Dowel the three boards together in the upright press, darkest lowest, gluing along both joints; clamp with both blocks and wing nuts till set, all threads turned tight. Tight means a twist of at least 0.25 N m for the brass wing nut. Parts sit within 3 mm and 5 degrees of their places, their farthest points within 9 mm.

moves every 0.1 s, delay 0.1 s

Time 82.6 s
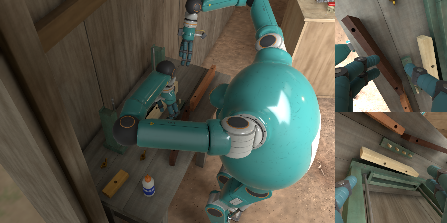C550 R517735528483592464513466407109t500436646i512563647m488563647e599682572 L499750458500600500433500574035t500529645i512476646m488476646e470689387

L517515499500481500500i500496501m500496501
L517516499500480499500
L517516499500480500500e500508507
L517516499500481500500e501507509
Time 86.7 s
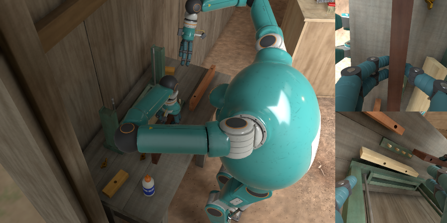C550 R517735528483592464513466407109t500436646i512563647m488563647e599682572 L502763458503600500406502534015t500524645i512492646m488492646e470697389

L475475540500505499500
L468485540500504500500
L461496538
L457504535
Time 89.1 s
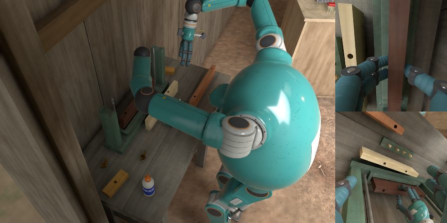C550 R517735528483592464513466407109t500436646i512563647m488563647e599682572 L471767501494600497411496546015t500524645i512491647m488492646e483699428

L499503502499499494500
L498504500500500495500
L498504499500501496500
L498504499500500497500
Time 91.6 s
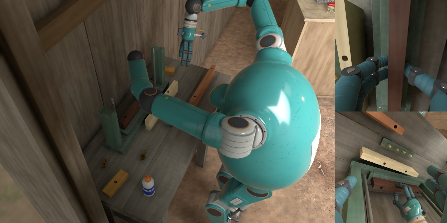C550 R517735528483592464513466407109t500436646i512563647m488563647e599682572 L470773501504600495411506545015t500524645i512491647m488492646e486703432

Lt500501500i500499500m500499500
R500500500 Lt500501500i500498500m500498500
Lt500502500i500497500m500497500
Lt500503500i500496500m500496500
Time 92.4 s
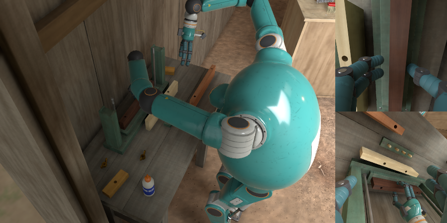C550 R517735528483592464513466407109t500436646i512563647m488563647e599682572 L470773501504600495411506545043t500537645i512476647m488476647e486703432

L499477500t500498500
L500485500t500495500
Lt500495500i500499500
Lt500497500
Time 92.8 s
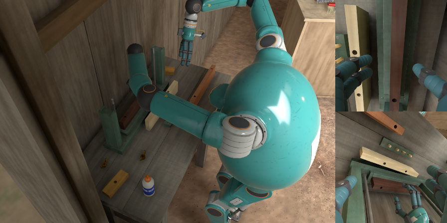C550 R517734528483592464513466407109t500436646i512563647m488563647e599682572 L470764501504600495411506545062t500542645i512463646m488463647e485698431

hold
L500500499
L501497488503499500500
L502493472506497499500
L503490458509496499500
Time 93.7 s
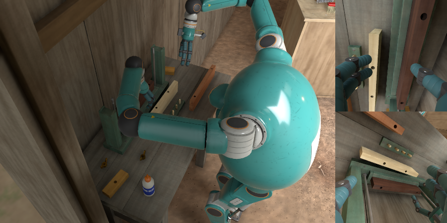C550 R517734528483592464513466407109t500436646i512563647m488563647e599682572 L471758480505599512408500538060t500539645i512462647m488462647e471697397

L505486444511495498500
L505486446511494498500
L506487445512494498500
L506487446512495498500
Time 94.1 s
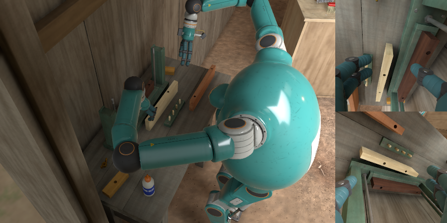C550 R517734528483592464513466407109t500436646i512563647m488563647e599682572 L473752457505595529405496529060t500539645i512462647m488462647e472695364

L505487445511495498500
L505487446511494498500
L505487446511494498500
L505487446511495498500
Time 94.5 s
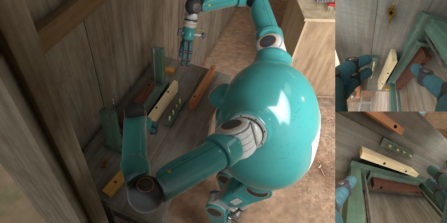C550 R517734528483592464513466407109t500436646i512563647m488563647e599682572 L475747434503589546402493520060t500539645i512462647m488462647e489687333

L505488446512494498500
L505494448512494498500
L504502454512494499500
L504509457513493499500e540479491
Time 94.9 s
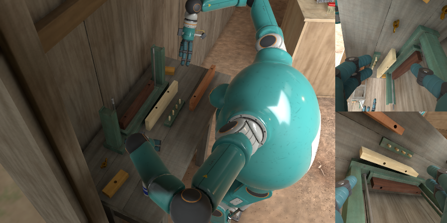C550 R517734528482592464513466407109t500436646i512563647m488563647e599682572 L478742411501579561401494510060t500539645i512462647m488462647e515667316

L504519460514493498500
L506528463515493498500
L507536465515492498500
L508539468515492499500
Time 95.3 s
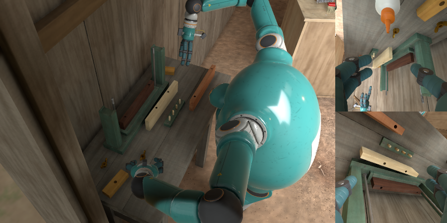C550 R517735528483592464513466407109t500436646i512563647m488563647e599682572 L480750394496565576400495498060t500539645i512462647m488462647e528663313

L508539469515493499500
L507536471513494499500
L504527479509495499500
L502513490
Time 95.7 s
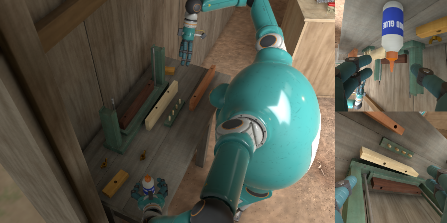C550 R517734528483592464513466407109t500436646i512563647m488563647e599682572 L482763382489549587401499488060t500539645i512462647m488462647e522671312

hold
hold
hold
hold
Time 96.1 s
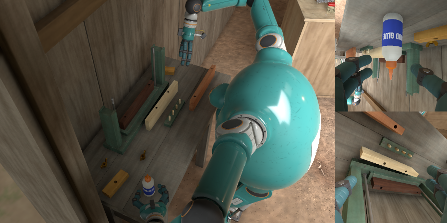C550 R517734528483592464513466407109t500436646i512563647m488563647e599682572 L483768378486544589401500485060t500539645i512462647m488462647e519673312

L499504504
L498509509
L497514514
L496517518
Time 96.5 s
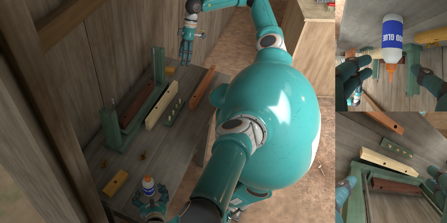C550 R517734528483592464513466407109t500436646i512563647m488563647e599682572 L483770380486544589401500485060t500539645i512462647m488462647e517674313

L497517519e481515507
L498515517t500496500i500504500m500504500e486514505
L499512513t500495500i500505500m500505500
L498507509t500495500i500505500m500505500
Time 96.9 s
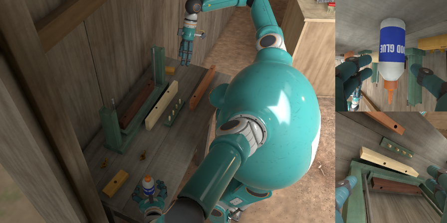C550 R517734528483592464513466407109t500436646i512563647m488563647e599682572 L482776387486544589401500485060t500539645i512462647m488462647e509681316

L499503505t500495500i500505500m500505500
Lt500495500i500505500m500505500
L500500500t500495500i500505500m500505500
Lt500495500i500505500m500506500
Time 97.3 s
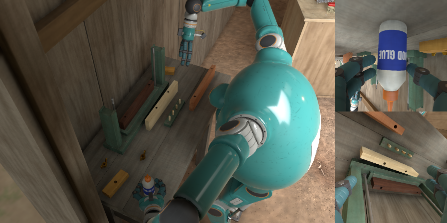C550 R517734528483592464513466407109t500436646i512563647m488563647e599682572 L481779390486544589401500485046t500532646i512469647m488469647e507683317

Lt500495500i500505500m500506500
Lt500496499i500503499m500503499
Lt500488497i500508498m500509498
Lt500480493i500514496m500515495
Lt500478492i500516495m500517494
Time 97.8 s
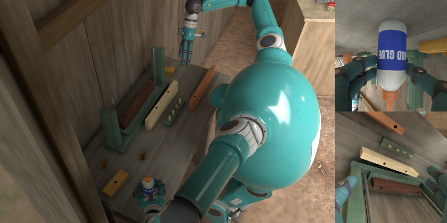C550 R517734528483592464513466407109t500436646i512563647m488563647e599682572 L481779390486544589401500485039t500529645i512472646m488472647e507683317

Lt500478492i500518495m500518494
Lm500518495
hold
L500499500
L500495500
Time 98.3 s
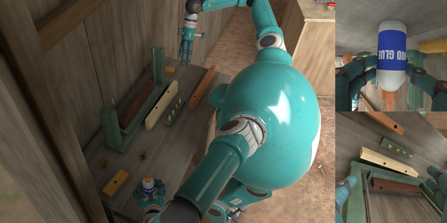C550 R517734528483592464513466407109t500436646i512563647m488563647e599682572 L481779390486544589401500485038t500528645i512473646m488473646e507683317

L500489501
L499484507502498496500
L498482513504497491500
L497487520506495487500
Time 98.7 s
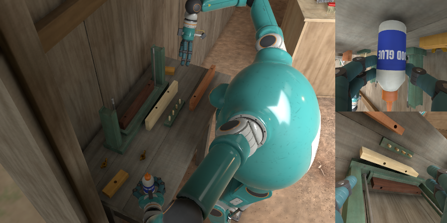C550 R517734528483592464513466407109t500436646i512563647m488563647e599682572 L481776391486544589401501484038t500528645i512473646m488473646e509680316

L495492525507494485500
L496495527507494483500
L496495527507494483500
L496495527507493483500
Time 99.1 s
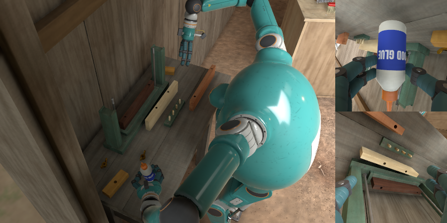C550 R517735528483592464513466407109t500436646i512563647m488563647e599682572 L480771400488538592405522478038t500528645i512473646m488473646e506681318

L495495527507493484500
L496495527507494484500
L496495527507494483500e484509513
L496495527507494483500
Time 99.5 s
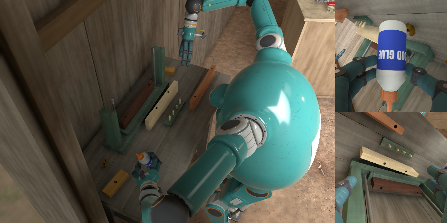C550 R517734528483592464513466407109t500436646i512563647m488563647e599682572 L477768414487531594418550472038t500528645i512473646m488473646e500686321

L496494527507493483500
L496495527507493483500
L496495526508493483500
L496495526507494484500
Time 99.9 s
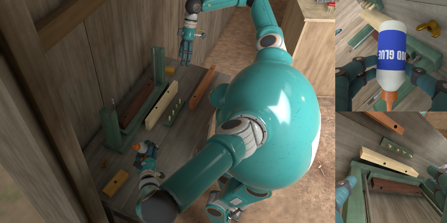C550 R517735528483592464513466407109t500436646i512563647m488563647e599682572 L476766426485525596437572472038t500528645i512473646m488473646e494689327

L496495527507494484500
L496495527507494483500
L496496527507493483500
L496495527507493483500e487510517
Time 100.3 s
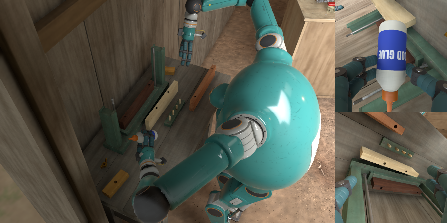C550 R517734528483592464513466407109t500436646i512563647m488563647e599682572 L474764436482519597457587475038t500528645i512473646m488473646e489695332

L496495527507494483500
L496495526507494484500
L495494525507493484500
L495495523507493483500
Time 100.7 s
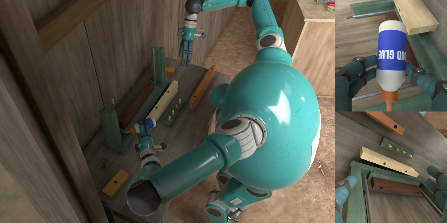C550 R517735528483592464513466407109t500436646i512563647m488563647e599682572 L472762448477514596483597482038t500528645i512473646m488473646e484700339

L494495523507494483500
L494496522507494484500
L494496521507494484500
L493496520507493483500
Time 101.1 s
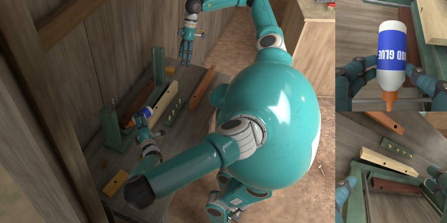C550 R517734528483592464513466407109t500436646i512563647m488563647e599682572 L469759459470510595512599493038t500528645i512473646m488473646e480704346

L492495520507493483500
L492496519507494483500
L492496519507494483500
L492496518507493483500
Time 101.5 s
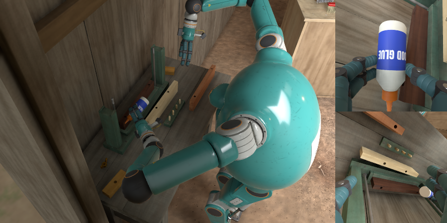C550 R517734528483592464513466407109t500436646i512563647m488563647e599682572 L465758468464509593537593506038t500528645i512473646m488473646e478709352

L492496517507493484500
L492496517507494484500e495505516
L492496517507494483500
L491495518507493483500
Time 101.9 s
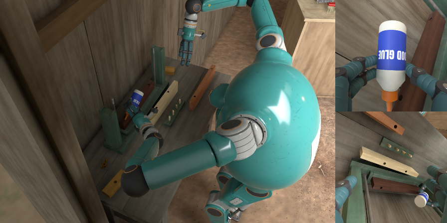C550 R517735528483592464513466407109t500436646i512563647m488563647e599682572 L462756476457510590558579519038t500528645i512473646m488473646e476712359

L491495517507493484500
L494497514506495487500
L496498509504497491500
L498499504
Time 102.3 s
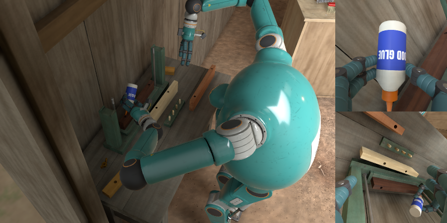C550 R517734528483592464513466407109t500436646i512563647m488563647e599682572 L458755483451512587572561532038t500528645i512473646m488473646e475714365

hold
L500500500500500500500
hold
L499500499
L496502495
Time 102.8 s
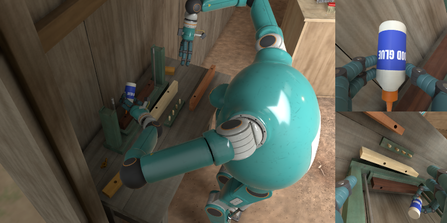C550 R517734528483592464513466407109t500436646i512563647m488563647e599682572 L457754484451512586574557534038t500528645i512473646m488473646e475714366

L493504490
L491505488
L491504489
L495503493
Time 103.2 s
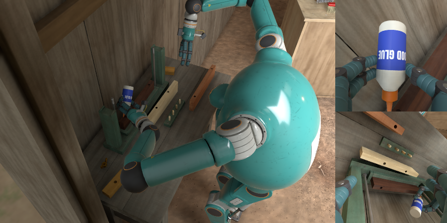C550 R517735528483592464513466407109t500436646i512563647m488563647e599682572 L455756480451512586574558534038t500528645i512473646m488473646e475715362

hold
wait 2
L500500500
L500501500
L500503500
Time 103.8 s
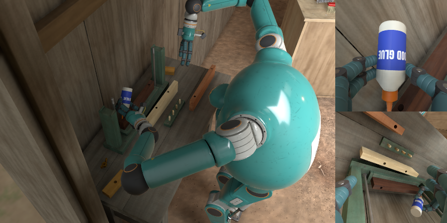C550 R517734528483592464513466407109t500436646i512563647m488563647e599682572 L453757479451512586574558534038t500528645i512473646m488473646e476715361

L500503500
L500503501
L500503501
L500503500
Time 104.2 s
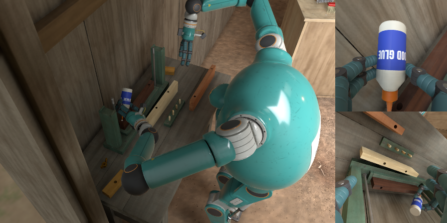C550 R517734528483592464513466407109t500436646i512563647m488563647e599682572 L453758479451512586574558534038t500528645i512473646m488473646e476716361

L501503500
L500499500
hold
hold
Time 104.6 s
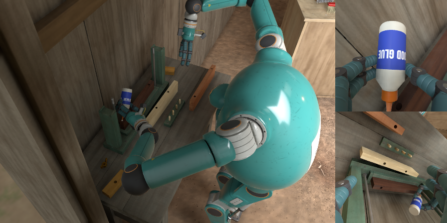C550 R517735528483592464513466407109t500436646i512563647m488563647e599682572 L453759479451512586574558534038t500528645i512473646m488473646e476716361

hold
hold
hold
L501500499
L502501499
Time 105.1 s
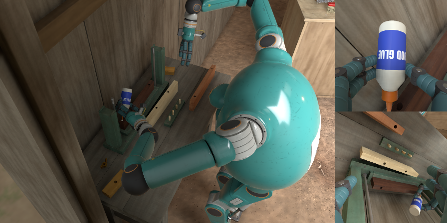C550 R517735528483592464513466407109t500436646i512563647m488563647e599682572 L453758479451512586574558534038t500528645i512473646m488473647e476716361

L503501502501500499500
L503499506502500497500
L502494506
L502490505501501497500
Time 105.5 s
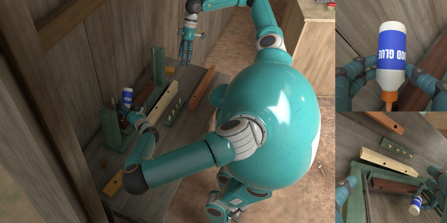C550 R517735528483592464513466407109t500436646i512563647m488563647e599682572 L454758480451512586576555535038t500528645i512473646m488473646e476717362

L502491509503501495500
L503495513505501492500
L503503511504501494500
L502507507502500497500
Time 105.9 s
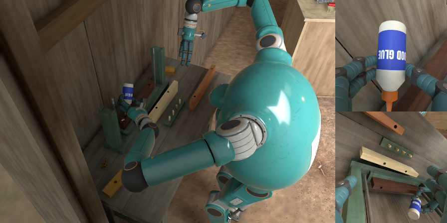C550 R517734528483592464513466407109t500436646i512563647m488563647e599682572 L455756484453512588580547536038t500528645i512473646m488473647e476716364

L503505508502501495500
L503500511503501493500
L504498514504501492500
L504498515505501492500
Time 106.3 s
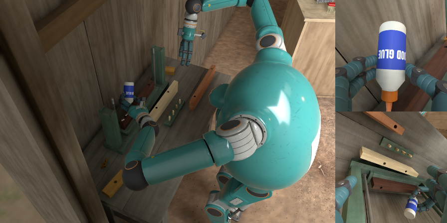C550 R517734528483592464513466407109t500436646i512563647m488563647e599682572 L457757489455513589584539537038t500528645i512473646m488473646e476719367

L504499514504501491500
L504498514504502491500
L503498514504502492500
L504499514504501492500
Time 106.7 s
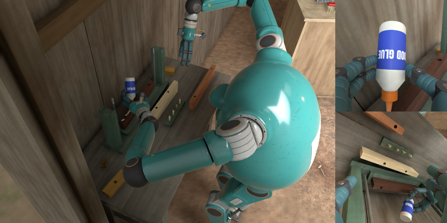C550 R517734528483592464513466407109t500436646i512563647m488563647e599682572 L458756495459513590589525537038t500528645i512473646m488473646e476722371

L504498514504501491500
L504499515504501491500
L503499515504501492500
L503499514504501492500
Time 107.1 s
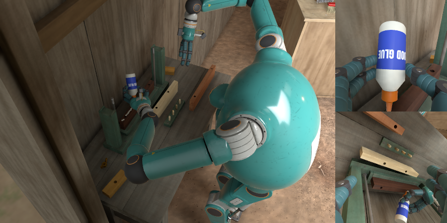C550 R517734528483592464513466407109t500436646i512563647m488563647e599682572 L460756500462513591592513537038t500528645i512473646m488473646e476724375

L503499514504501491500
L504500515504502491500
L503500515503502492500
L503500514503501492500
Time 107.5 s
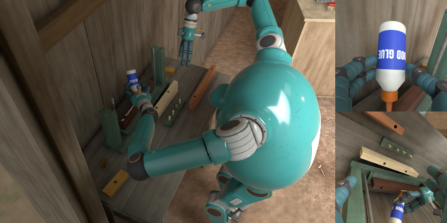C550 R517734528483592464513466407109t500436646i512563647m488563647e599682572 L462756508466512593594497535038t500528645i512473646m488473646e477727379

L503500515503501491500
L503501515503501491500
L503500515503501491500
L503501514503501491500
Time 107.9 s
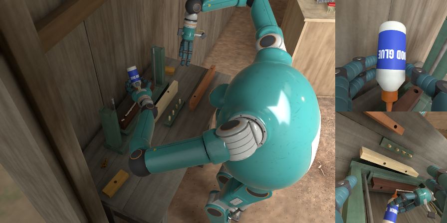C550 R517734528483592464513466407109t500436646i512563647m488563647e599682572 L463756514469513594593483533038t500528645i512473646m488473646e478730385

L503501515503501492500
L503501515503501492500
L504501515503502491500
L504502515503501491500
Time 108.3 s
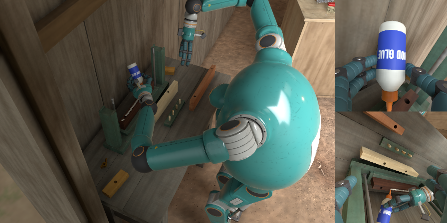C550 R517734528483592464513466407109t500436646i512563647m488563647e599682572 L464756521472513595590470530038t500528645i512473646m488473646e480733390

L503501515503501491500
L503501515502501492500
L502496511502501494500
L502492507501501496500e496490506
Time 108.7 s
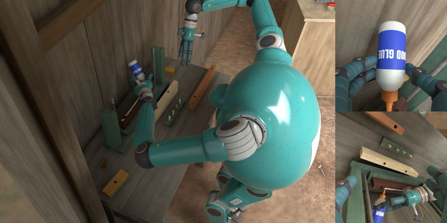C550 R517734528483592464513466407109t500436646i512563647m488563647e599682572 L466757527475513596587458528038t500528645i512473646m488473646e482735396

L502494509501501495500e496489510
L503499514502501492500e501496514
L503508512502501493500e505505512
L501509507501500496500e506508507
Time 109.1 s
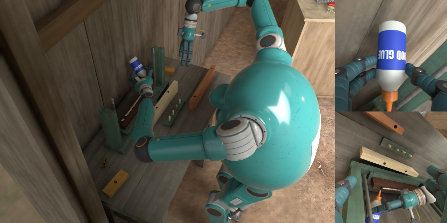C550 R517735528483592464513466407109t500436646i512563647m488563647e599682572 L467756532479512597582448525038t500528645i512473646m488473647e481733400

L501507506500500497500e506507506
L503501508501500497500e504503508
L503496506e500497506
L500490500e494490500
